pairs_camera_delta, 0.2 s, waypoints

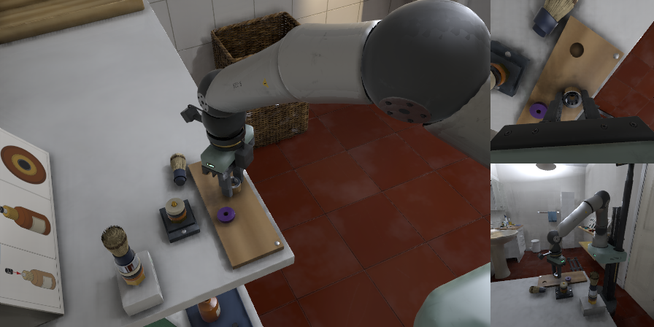R -25 40 803, 6 69 72, 52 -64 57, 32. Camera 636, -6 -69 -73

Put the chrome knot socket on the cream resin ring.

position x=+0 y=+0 z=+0 grip=-32
